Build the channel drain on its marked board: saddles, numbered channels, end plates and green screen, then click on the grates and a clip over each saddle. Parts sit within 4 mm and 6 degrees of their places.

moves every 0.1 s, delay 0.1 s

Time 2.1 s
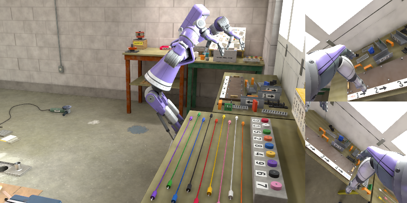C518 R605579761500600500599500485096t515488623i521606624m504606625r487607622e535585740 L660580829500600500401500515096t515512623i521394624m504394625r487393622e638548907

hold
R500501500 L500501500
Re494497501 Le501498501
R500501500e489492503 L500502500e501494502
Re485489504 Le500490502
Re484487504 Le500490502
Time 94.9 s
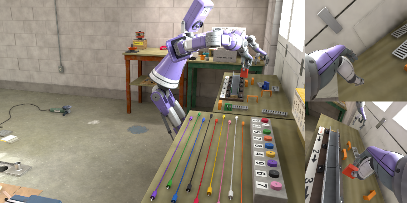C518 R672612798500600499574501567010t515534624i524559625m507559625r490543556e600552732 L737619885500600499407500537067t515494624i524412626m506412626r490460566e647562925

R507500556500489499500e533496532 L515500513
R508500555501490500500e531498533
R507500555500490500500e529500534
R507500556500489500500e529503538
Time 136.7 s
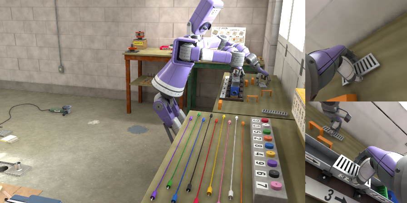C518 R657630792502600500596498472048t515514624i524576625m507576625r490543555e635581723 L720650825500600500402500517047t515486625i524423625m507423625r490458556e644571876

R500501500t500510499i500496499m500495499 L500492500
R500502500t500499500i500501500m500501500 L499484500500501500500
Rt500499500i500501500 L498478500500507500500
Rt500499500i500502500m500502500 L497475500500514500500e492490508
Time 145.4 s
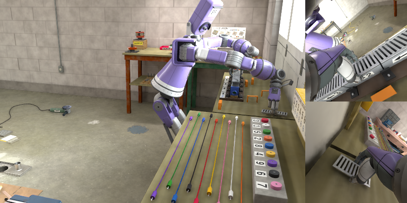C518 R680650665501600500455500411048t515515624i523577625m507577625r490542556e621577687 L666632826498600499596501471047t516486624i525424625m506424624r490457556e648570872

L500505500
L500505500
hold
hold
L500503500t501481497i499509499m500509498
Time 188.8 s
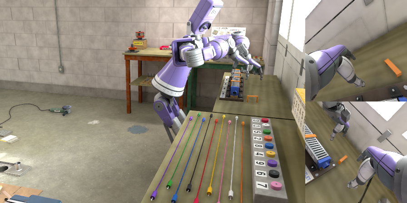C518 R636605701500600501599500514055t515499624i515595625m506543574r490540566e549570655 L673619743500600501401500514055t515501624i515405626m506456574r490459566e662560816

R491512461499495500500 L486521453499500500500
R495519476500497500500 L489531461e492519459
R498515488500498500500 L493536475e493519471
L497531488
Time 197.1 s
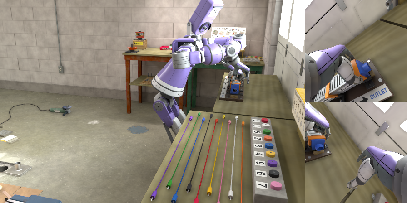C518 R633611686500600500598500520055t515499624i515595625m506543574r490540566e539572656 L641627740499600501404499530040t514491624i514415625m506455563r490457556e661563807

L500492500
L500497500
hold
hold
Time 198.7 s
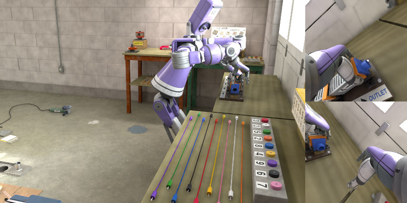C518 R633611686500600500598500520055t515499624i515595625m506543574r490540566e539572656 L642629739500600499405500531040t514491624i514416625m506455563r490457556e662565807

hold
hold
hold
L500494501500500501500t503464493
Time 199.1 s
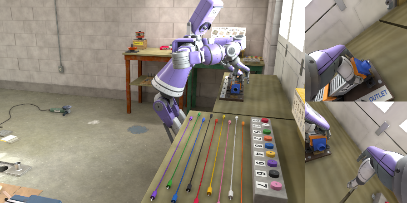C518 R633611686500600500598500520055t515499624i515595625m506543574r490540566e539572656 L642630739500600499405500531040t514491624i514415625m506455563r490457556e662566807

L500488502501500501500
L500485503
L499485503501500501500
L499485502501500501500e499488503
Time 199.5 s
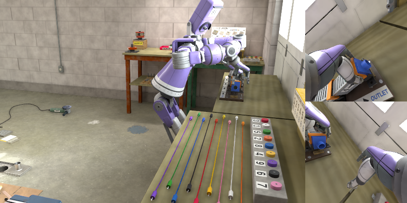C518 R633611686500600500598500520055t515499624i515595625m506543574r490540566e539572656 L642626740499600500405499531040t514491624i514415625m506455563r490457556e662563809

L500487502501499501500
L500491501
L500497501501500500500
hold
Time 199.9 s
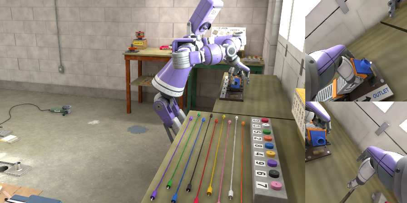C518 R633611686500600500598500520055t515499624i515595625m506543574r490540566e539571656 L641621741498600501405498530040t514490624i514415625m506455563r490457556e661560809

L500500500
hold
L500499500502500500500
L499500499507500498500
L499501497512500495500
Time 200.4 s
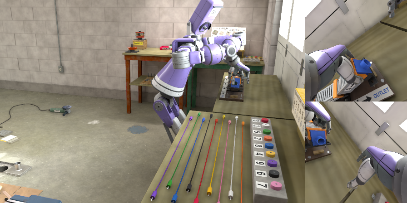C518 R633611686500600500598500520055t515499624i515595625m506543574r490540566e539571656 L642621741498600503405498530040t515490624i514415625m506455563r490457556e661559807

L498501496515500494500
L498501496516500494500e487486469
L498501497515499494500e485487469
L499501497515499494500e487498471
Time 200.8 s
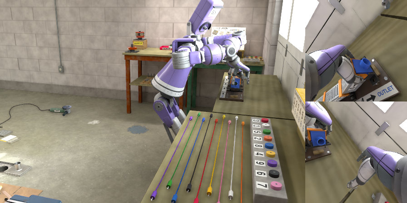C518 R633611686500600500598500520055t515499624i515595625m506543574r490540566e539571656 L641622740506597523405499530040t515490624i515415625m506455563r490457556e656555795

L499501498510500496500
hold
hold
hold
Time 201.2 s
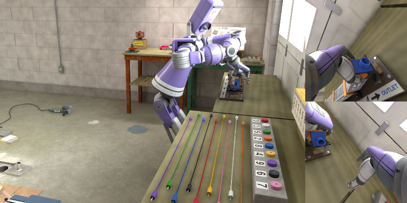C518 R633611686500600500598500520055t515499624i515595625m506543574r490540566e539571656 L641622740511594534405500530040t515490624i515415625m506455563r490457556e654556791

hold
L500500498506500499500e499507494
L499501498511500497500e495512485
L499501498513500497500
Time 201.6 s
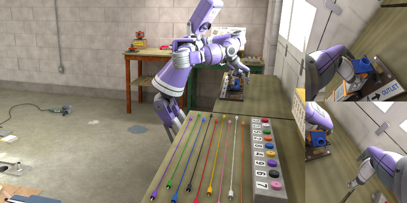C518 R633611686500600500598500520055t515499624i515595625m506543574r490540566e539571656 L641622740512592538405500530040t516490624i515415625m506455563r490457556e653559788

L499501498513501497500
L499501498513501497500
L499501499513501497500
L500502499509500498500
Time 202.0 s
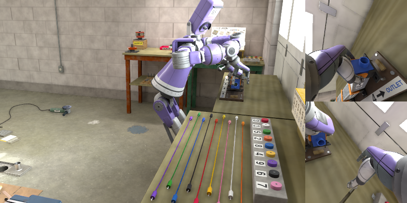C518 R633611686500600500598500520055t515499624i515595625m506543574r490540566e539571656 L641623740516583553405498531040t516490624i515415625m506455563r490457556e649559781

L500504500
L500506500
L500507500
L499508500
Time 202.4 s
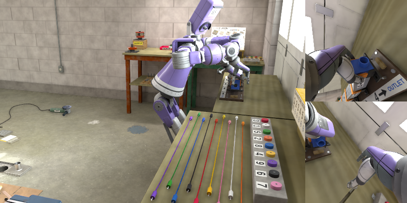C518 R633611686500600500598500520055t515499624i515595625m506543574r490540566e539571656 L641625740517580558405498531040t516490624i515415625m506455563r490457556e648561779

L499508501
L500505501
hold
hold
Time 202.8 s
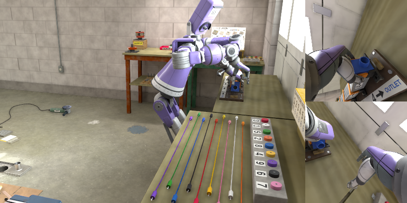C518 R633611686500600500598500520055t515499624i515595625m506543574r490540566e539571656 L641627739517580557405498531040t517490624i515415625m506455563r490457556e648562779

hold
L500509504e503510502
L500516505501501499500e503517501
L500519505e504518503
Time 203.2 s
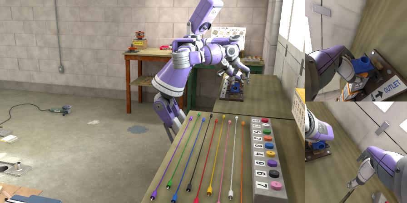C518 R633611686500600500598500520055t515499624i515595625m506543574r490540566e539572656 L641630740518580557405498531040t518490624i515415625m506455563r490457556e649566779

L500517504
L501520504
L502522505
L502525506e504517504
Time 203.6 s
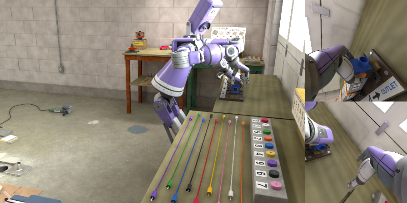C518 R632611686500600500598500520055t515499624i515595625m506543574r490540566e539571656 L641631739519580557405501531040t512490624i512415625m507455563r490457556e648568778

L502500500501500501500e500500500
Le500496501
hold
hold
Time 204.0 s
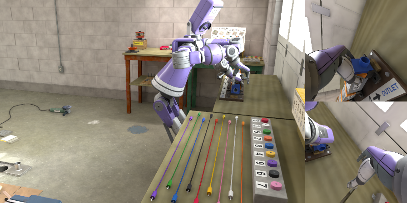C518 R633611686500600500598500520055t515499624i515595625m506543574r490540566e539571656 L642631739518580558405500530040t515490624i514415625m506455563r490457556e648567778

hold
hold
hold
Lt501464492
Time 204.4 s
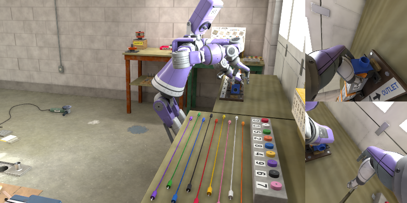C518 R633611686500600500598500520055t515499624i515595625m506543574r490540566e539571656 L641631739518580558405500530040t515490624i514415625m506455563r490457556e648567778

L500501502
L500497503
L500492504500501500500e501488503
L500487504e502485505
L499485504500501501500e503486507
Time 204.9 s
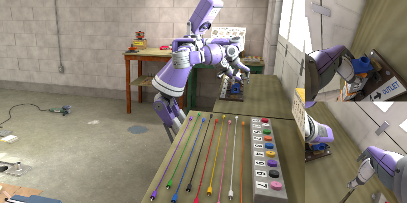C518 R633611686500600500598500520055t515499624i515595625m506543574r490540566e539571656 L641629740519580557405500531040t515490624i514415625m506455563r490457556e648564779

L499486505500501501500e503487507
L500487504500501501500e502488506
L500492502
hold
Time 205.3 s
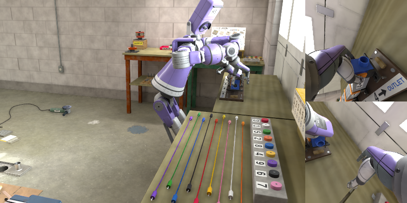C518 R633611686500600500598500520055t515499624i515595625m506543574r490540566e539571656 L641623741518580557405499532040t515490624i514415625m506455563r490457556e649559781

Lt500465493
hold
L500500500501501500500
L500501498506502499500
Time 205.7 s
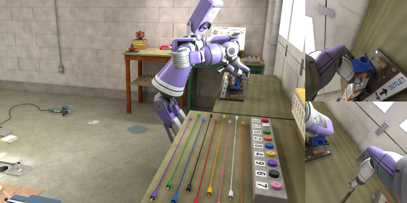C518 R633611686500600500598500520055t515499624i515595625m506543574r490540566e539571656 L641623741518580557405498532040t515490624i514415625m506455563r490457556e649559781

L500502496510502499500e490497487
L500504497508501499500e492497490
L500505499
L501506501
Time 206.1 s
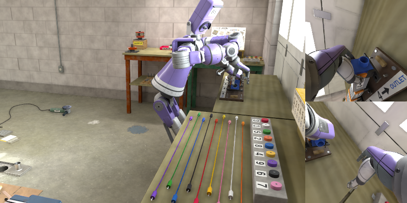C518 R633611686500600500598500520055t515499624i515595625m506543574r490540566e539571656 L641624740520574564406496534040t515490624i514415625m506455563r490457556e646559777

L501507501
L500509501
L500509501t499465492i504535493e502510500
L500506502
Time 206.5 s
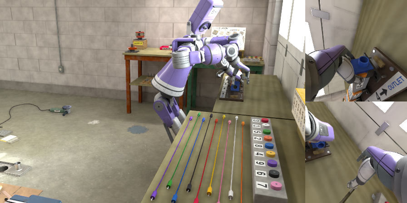C518 R633611686500600500598500520055t515499624i515595625m506543574r490540566e539571656 L641627740520574564406496534040t515490624i515415625m506455563r490457556e646562776

hold
hold
hold
L500509502
L501516502
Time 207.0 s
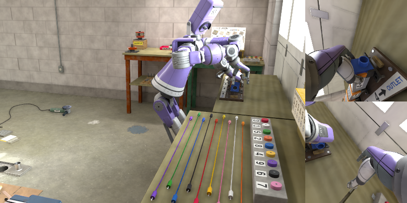C518 R633611686500600500598500520055t515499624i515595625m506543574r490540566e539571656 L641628740520574564406496534040t515490624i516414625m506455563r490457556e646563776

L501519503e502518500
L500518504
L500521505t502465493
L501523506
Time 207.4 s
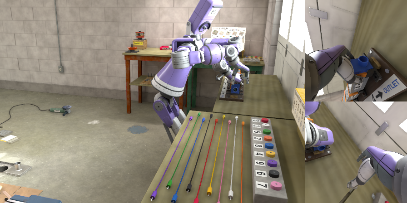C518 R632611686500600500598500520055t515499624i515595625m506543574r490540566e539571656 L641631739521575563406499533040t514490624i513415625m507455563r490457556e646567775

L502500500501500500500
hold
hold
hold
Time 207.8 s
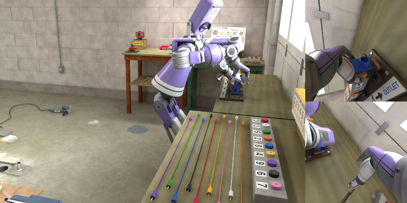C518 R633611686500600500598500520055t515499624i515595625m506543574r490540566e539571656 L642631738522574563405500532040t515490624i515415625m506455563r490457556e645566774

hold
hold
hold
hold
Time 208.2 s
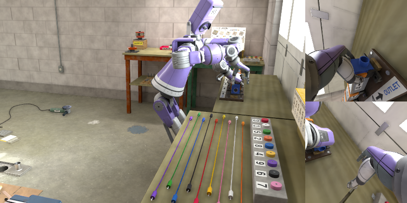C518 R633611686500600500598500520055t515499624i515595625m506543574r490540566e539571656 L641631738522574564405500533040t515490624i515415625m506455563r490457556e645566774

hold
L500503501
hold
hold
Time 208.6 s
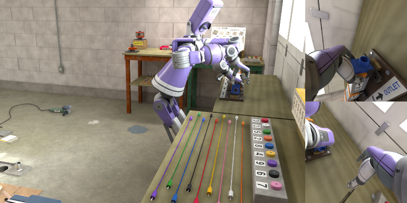C518 R633611686500600500598500520055t515499624i515595625m506543574r490540566e539571656 L641631738522574564405500533040t515490624i515415625m506455563r490457556e645566774

hold
L500497503500500501500
L499492505500501502500e502490504
L500487505500501502500t500465493e502486505
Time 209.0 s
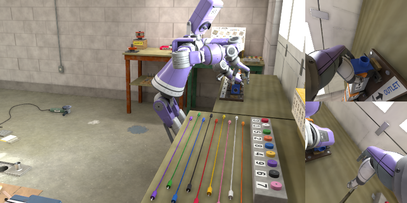C518 R633611686500600500598500520055t515499624i515595625m506543574r490540566e539571656 L641630739521574563405499533040t517490624i515415625m506455563r490457556e646564775

L500485504e502484506
L500486503501500502500e502486506
L500487503501501502500
L499492502
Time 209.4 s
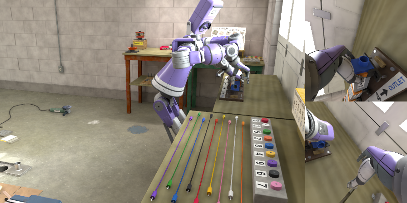C518 R633611686500600500598500520055t515499624i515595625m506543574r490540566e539571656 L641624740520575563406496533040t516490624i516415625m506455563r490457556e646559777

hold
hold
hold
L500502500502499500500
L500505499504499499500
